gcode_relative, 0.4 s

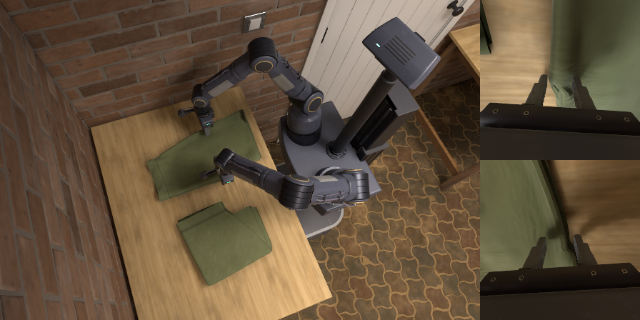R 462 -298 29, 0 12 -99, 0 -99 -12, 44. L 468 -68 29, 0 -13 -99, -1 -99 13, 40. Base. Camera 674 417 1448, -20 -34 -92, -93 37 6

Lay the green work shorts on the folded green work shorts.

T1 G91 G1 X0.0 Y0.2 Z-4.6 A0.1 B-0.7 C0.0 S44.4
T2 G91 G1 X0.4 Y0.0 Z-4.4
